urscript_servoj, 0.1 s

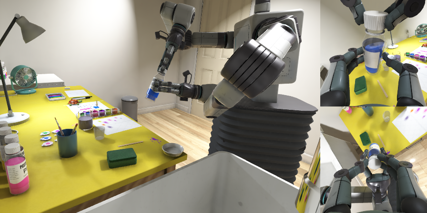R joints 93 -1 -74 87 -111 82 -13, 456 232 314, 28 37 -89, 19 -93 -33, 19, tips 0 -18 145, 12 16 146, -12 20 146. L joints 73 61 -125 132 -50 -104 -170, 474 259 242, 96 25 9, 27 -92 -30, 36, tips 0 27 145, 12 -26 146, -12 -26 146. Torso joints 238. Camera 365 1015 404, 11 -95 -30, -99 -14 6
servoj([1.6247, -0.0193, -1.2872, 1.5112, -1.9339, 1.4395, -0.2282]) # right
rq_move(216) # right
set_thumb([0.000, -0.018, 0.145]) # right
set_index([0.012, 0.016, 0.146]) # right
set_middle([-0.012, 0.020, 0.146]) # right
servoj([1.2755, 1.0691, -2.1777, 2.3016, -0.8795, -1.8211, -2.9608]) # left
rq_move(182) # left
set_thumb([0.000, 0.027, 0.145]) # left
set_index([0.012, -0.026, 0.146]) # left
set_middle([-0.012, -0.026, 0.146]) # left
set_torso([0.238])

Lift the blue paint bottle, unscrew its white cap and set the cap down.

servoj([1.6714, -0.0086, -1.3325, 1.5150, -1.8878, 1.3983, -0.7300]) # right
rq_move(246) # right
set_thumb([0.000, 0.005, 0.134]) # right
set_index([0.012, -0.001, 0.139]) # right
set_middle([-0.012, 0.000, 0.138]) # right
servoj([1.2765, 1.0696, -2.1775, 2.3028, -0.8783, -1.8204, -2.9637]) # left
rq_move(211) # left
set_thumb([0.000, 0.003, 0.135]) # left
set_index([0.012, -0.007, 0.140]) # left
set_middle([-0.012, -0.007, 0.141]) # left
